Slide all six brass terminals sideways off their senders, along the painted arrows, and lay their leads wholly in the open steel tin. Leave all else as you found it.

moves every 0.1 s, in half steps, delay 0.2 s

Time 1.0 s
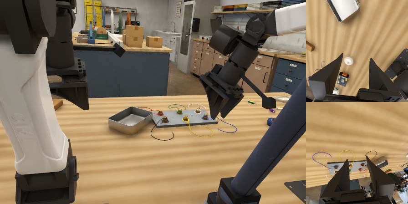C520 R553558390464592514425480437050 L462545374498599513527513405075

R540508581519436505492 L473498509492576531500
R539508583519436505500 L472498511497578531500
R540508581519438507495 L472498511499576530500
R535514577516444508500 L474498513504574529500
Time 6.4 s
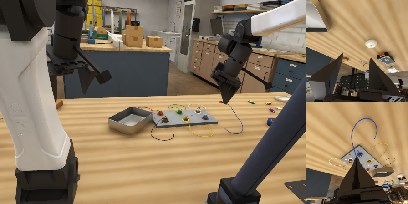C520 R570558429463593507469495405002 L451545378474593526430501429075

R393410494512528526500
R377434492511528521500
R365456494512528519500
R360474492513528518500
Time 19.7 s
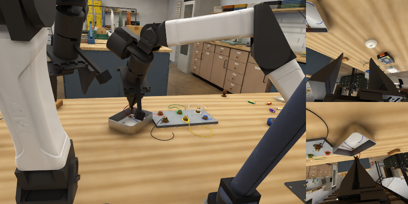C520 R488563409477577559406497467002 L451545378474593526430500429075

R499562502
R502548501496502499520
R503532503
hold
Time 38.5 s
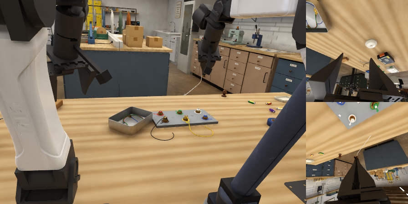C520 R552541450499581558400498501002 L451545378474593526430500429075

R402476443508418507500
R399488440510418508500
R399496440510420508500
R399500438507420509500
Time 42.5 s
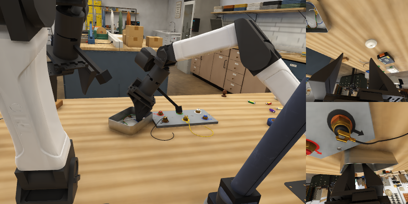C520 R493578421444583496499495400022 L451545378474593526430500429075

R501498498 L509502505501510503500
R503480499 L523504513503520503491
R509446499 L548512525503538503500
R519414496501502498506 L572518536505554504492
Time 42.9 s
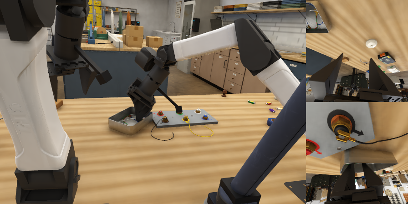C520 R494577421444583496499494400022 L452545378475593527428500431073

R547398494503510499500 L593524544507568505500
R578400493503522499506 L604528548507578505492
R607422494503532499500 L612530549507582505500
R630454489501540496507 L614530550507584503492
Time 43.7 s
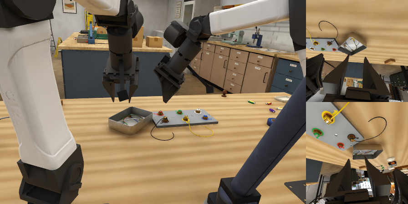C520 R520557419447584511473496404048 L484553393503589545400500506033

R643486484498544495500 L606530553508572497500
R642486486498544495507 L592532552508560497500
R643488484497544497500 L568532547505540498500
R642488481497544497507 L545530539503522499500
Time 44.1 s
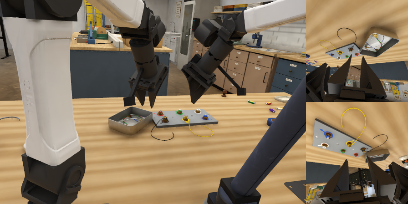C520 R544555416454586523449496414061 L502558401525587542413500550029

R644490480495544496500 L528528532
R644492480495544496505 L519524529
R637492482495544496500 L514520525
R627490482495540496500 L514516520
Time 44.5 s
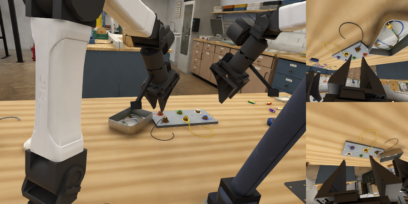C520 R568553414463587533429496430073 L509563407530587540421500561029

R600492484497532497500 L511512515
R571496488497522497500 L507506509
R540498491
R520500493
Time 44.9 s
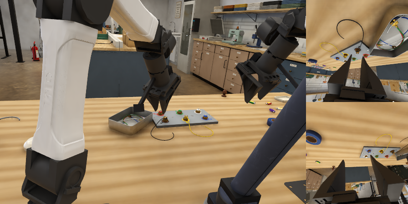C520 R588551412473588538415496448073 L511566410530587540421500561029

R508502495
hold
hold
L507514511501506498500
L510528519499508497500
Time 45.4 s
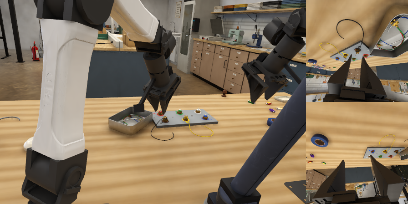C520 R592551412475589539413497451073 L511566410530587539421500561029

L515538527497508497500
L513538533495508496500
L511534534
L509528531
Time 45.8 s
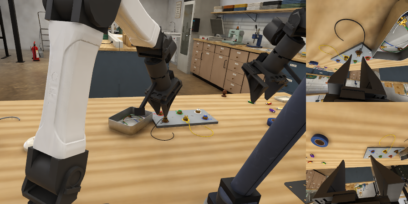C520 R592551412475589539413497451073 L512571413533587537423502564029

L509526527
L510522523
L506516517
hold
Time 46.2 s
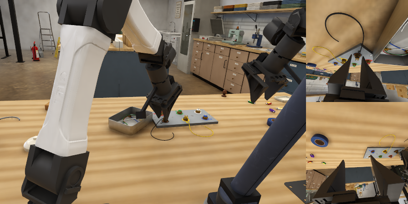C520 R592551412475589539413497451073 L514575417534587535424503565029

L502504505
L502502505503500499471
hold
hold
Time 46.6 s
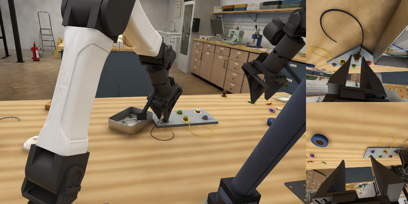C520 R592551412475589539413497451073 L514577418534587535424503565028

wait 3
L488502481492500503500
L474502460484498509500
L463500441476496512500
L454500425470496517500
L446496416465494519500
L443496408462494520500
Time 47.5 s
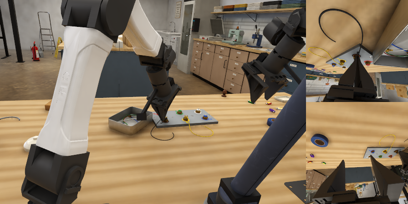C520 R592551412475589539413497451073 L513577418533588535424503564002

L452498424468496516500
L470502450479498511500
L481502471
L489500485494498504500
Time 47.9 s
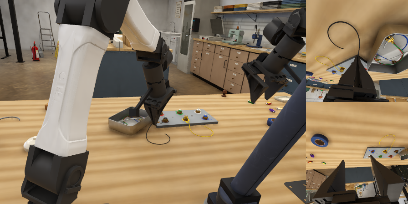C520 R592551412475589539413497451073 L506576407524595521422506562002

L494498493
hold
L496494499
L497484501502500501500
L497472507504500500500
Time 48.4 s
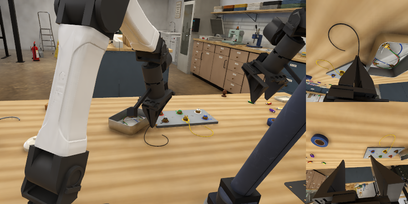C520 R592551412475589539413497451073 L505577405522596518421507562002

L500446517508500497500
L508418524511502493500
L509390533516504491500
L507374539519506488500
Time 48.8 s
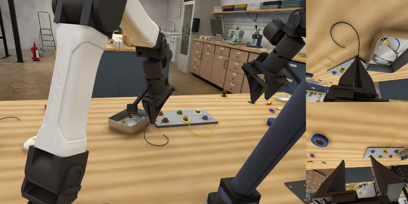C520 R592551412475589539413497451073 L505572406523595519422506562002

L498366544520506486500
L483370549520506486500
L457386557518508486500
L434408563518508486500
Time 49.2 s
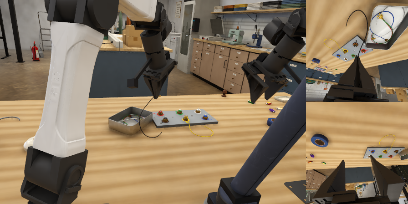C520 R592551412475589539413497451073 L506552413530591528424505565002

L419442561515508489500
L417470554510506491500
L434490539505506493500
L453498527504504495500
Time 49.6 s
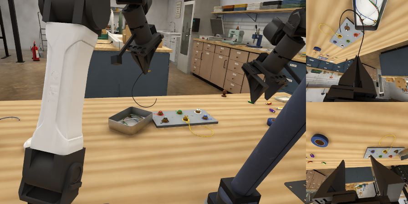C520 R592551412475589539413497451073 L495537423538585537427504568002

L473500515
hold
hold
hold
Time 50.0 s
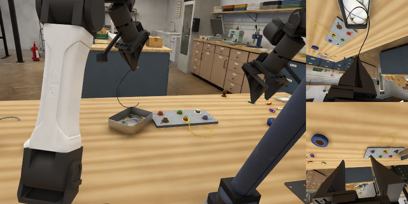C520 R592551412475589539413497451073 L487536427541583537429504570002

hold
hold
hold
L501500503
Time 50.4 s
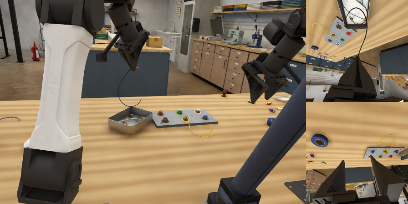C520 R592551412475589539413497451073 L487536427541583538428504570002

hold
hold
hold
hold
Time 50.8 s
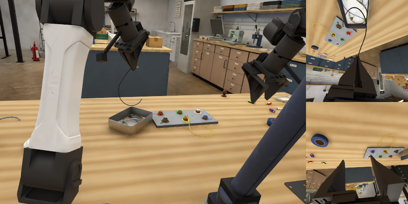C520 R592551412475589539413497451073 L487536428541583538428504570002

hold
hold
hold
hold
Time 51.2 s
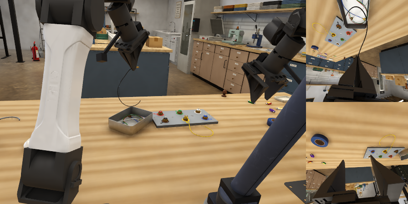C520 R592551412475589539413497451073 L487536428541583538428504570002

hold
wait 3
L502512501
L502524501498502499500
L502546501496502500500
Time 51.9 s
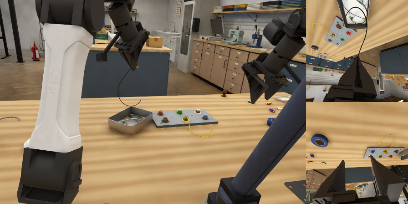C520 R592551412475589539413497451073 L487536428541583538428504570002

L505564498495502502500
L503584497494500504500
L506600496496500505500
L509606493495500507500
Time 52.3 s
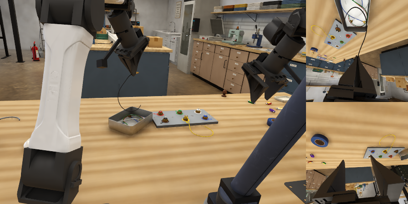C520 R592551412475589539413497451073 L487542428541584536429505570002

L512606492495500507500
L510600491493500506500
L507598492
L505592493494500504500
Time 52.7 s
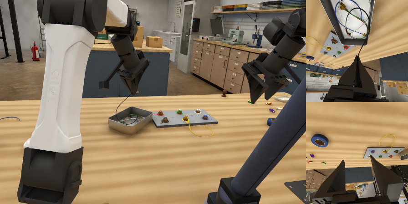C520 R592551412475589539413497451073 L489560427538586533429504570002

L502584494
L501566496
L501546496497500501520
L501528498
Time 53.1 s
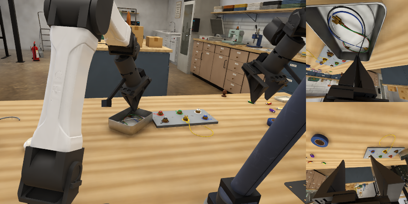C520 R592551412475589539413497451073 L490574426536588531429504570002

hold
hold
L501508496
hold
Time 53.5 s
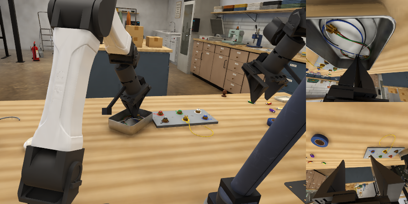C520 R592551412475589539413497451073 L490580426536588531429504570003

hold
hold
hold
L499492497
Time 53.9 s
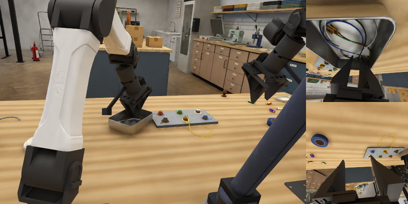C520 R592551412475589539413497451073 L490580426536588531429504570022

L498474495
L499438491
L504406489502496501500
L526398487506482500500
L551412483506468502503
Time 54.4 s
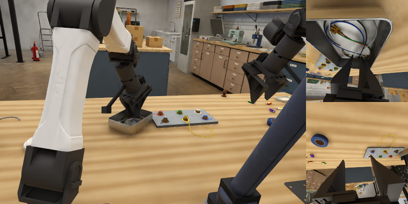C520 R592551412475589539413497451073 L489577425536589529429506570022

L574444481504458501500
L584474481502452501500
L586492481504450501500
L586500481504450501500
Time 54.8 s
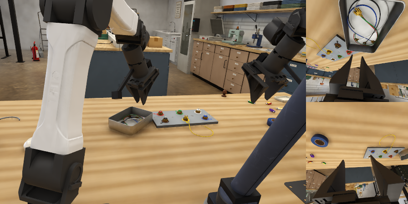C520 R592551412475589539413497451073 L496563422530588536419503558025

L587502479503450503500
L587504479501450503503
L588506482501452503500
L585510483501454503500
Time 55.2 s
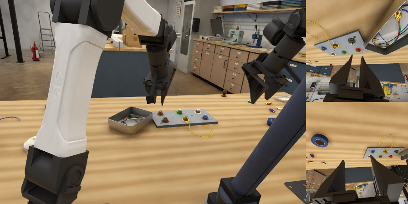C520 R592551412475589539413497451073 L511562419517588545405502532025

L581520490501460503500
L570530501501468503500
L552536509499478502500
L537534516
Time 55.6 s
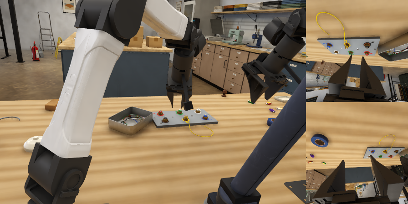C520 R592551412475589539413497451073 L526563416503587548400501505028

L524530516
L515524516
L507518511
hold
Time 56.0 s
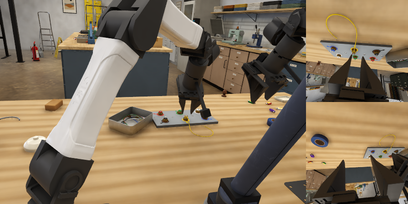C520 R592551412475589539413497451073 L533569418498588548400500496028

hold
hold
hold
L501510513499498502500
L499518521499494504500
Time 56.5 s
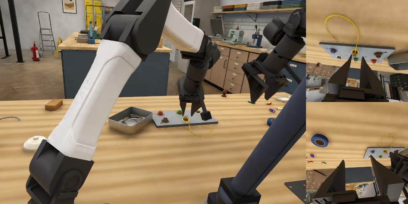C520 R592551412475589539413497451073 L534571419498588548400500496028

L500524522
L502526518
L504524517
L505524515
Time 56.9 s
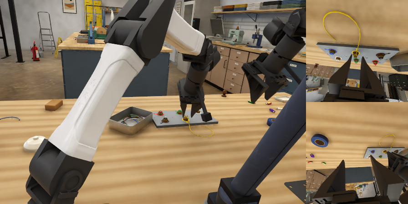C520 R592551412475589539413497451073 L534574422496588547400498494028

L504516512
L501510509
hold
L499502508502498501472
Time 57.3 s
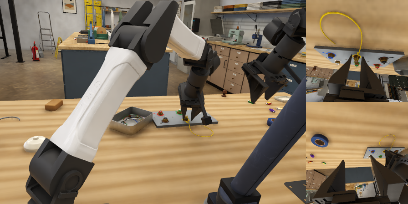C520 R592551412475589539413497451073 L535577423495588547400498494028

hold
L498502506
hold
hold
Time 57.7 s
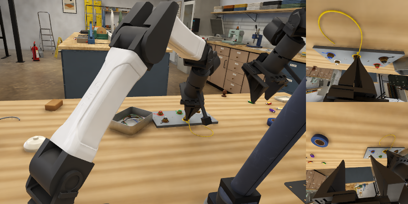C520 R592551412475589539413497451073 L535577423494588547400497494002

L500502506501500498500
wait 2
L503502475489504500500
L505502446480508501500
L502502426471510502500
L503500407464512504500
L504498394461514502500
L506498383458516503500
L505498384457516505500
L502498422471510504500
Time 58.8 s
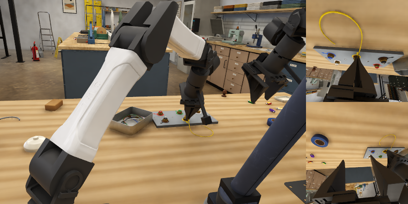C520 R592551412475589539413497451073 L535577420496590543400498496002

L496496460
hold
L496494494
hold
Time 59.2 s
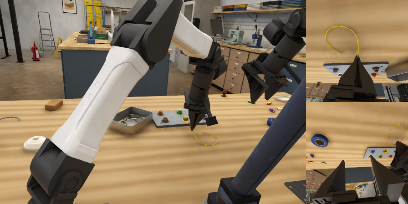C520 R592551412475589539413497451073 L536577405496597526400495504002

L498492493
L497484497500502500500
L494470504503504499500
L494444515510508495500
L492418527517514494500
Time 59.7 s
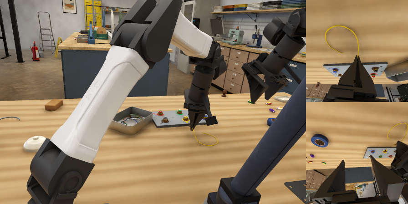C520 R592551412475589539413497451073 L536576405496597526400495504002

L486390537524518492500
L481372544529520492500
L472366547530524490500
L458370548528526489500
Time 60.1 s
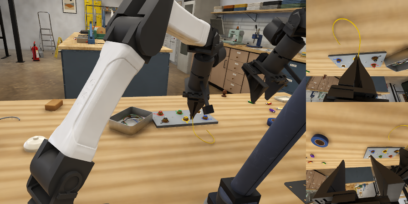C520 R592551412475589539413497451073 L534565409501594533401497511002

L432388545523530490500
L409406543519532490500
L390434537514532492500
L378458533507530494500
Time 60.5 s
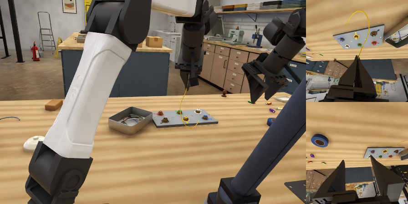C520 R592551412475589539413497451073 L528545417513588546403501525002

L372480528501530496500
L370492528499528497500
L378498522498526499500
L392498515498522499500
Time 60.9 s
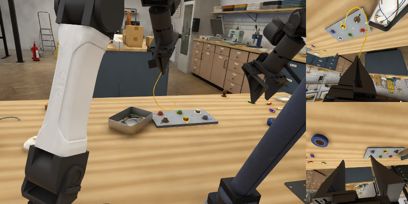C520 R592551412475589539413497451073 L508536423524585547409503542002

L417496509498516499500
L443494508501512498500
L469498508
L486502503
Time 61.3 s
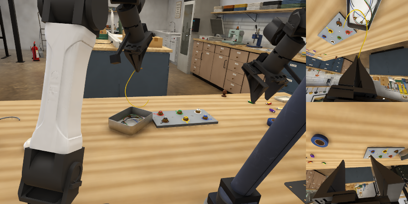C520 R592551412475589539413497451073 L489537426531585542416503554002

hold
hold
hold
hold
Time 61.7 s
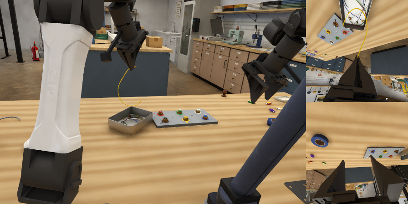C520 R592551412475589539413497451073 L485536427532585542417503556002

hold
hold
hold
hold
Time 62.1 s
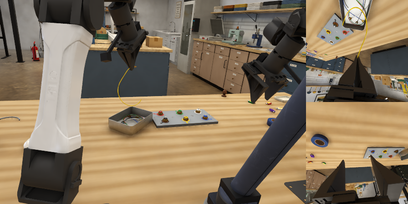C520 R592551412475589539413497451073 L485536427532585542417503556002

hold
hold
hold
hold
